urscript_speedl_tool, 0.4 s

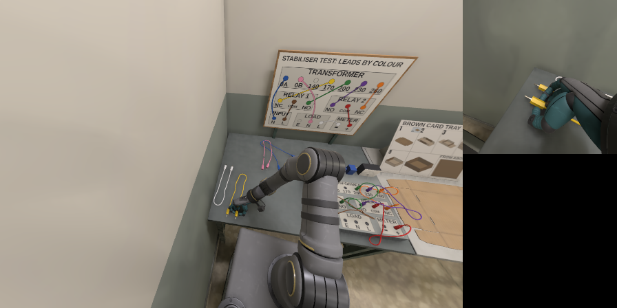R 29 767 255, -14 87 -46, -96 0 29, 6, tips 15 27 91, 15 56 91, 5 37 62. Base. Camera 765, 0 77 64, 100 0 0

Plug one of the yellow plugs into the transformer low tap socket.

speedl(in_tool([0.003, 0.003, -0.007, 0.00, 0.00, 0.00]), a=5)
rq_move(238)
set_thumb([0.002, -0.005, -0.002])
set_index([0.000, -0.007, -0.003])
set_middle([0.000, 0.000, 0.000])
set_base([0.000, 0.000, 0.000])
